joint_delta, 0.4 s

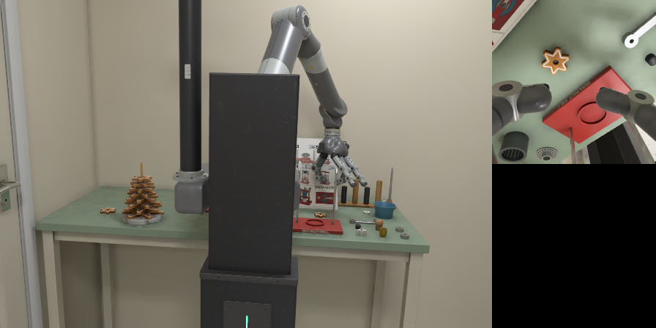R joints 14 34 -15 106 -10 57 89, 499 -238 127, -14 -1 -99, -70 -70 11, 39, tips 0 -32 157, 30 125 157, 0 30 160, -30 125 157. Torso joints 838. Base. Camera -1032 -82 491, 98 10 -19, 11 -99 2

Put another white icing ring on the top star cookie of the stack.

R560623462365571534580501t500500500i500500500m500500500 B500500500
